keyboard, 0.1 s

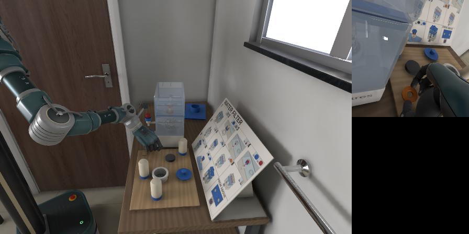R -105 596 753, 13 98 17, 81 0 -58, 16, tips 18 25 107, 18 67 108, 6 45 65, -10 41 57, -22 41 53. Base. Camera 628, 0 49 87, 100 0 0

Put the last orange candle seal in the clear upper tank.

> r26 x15
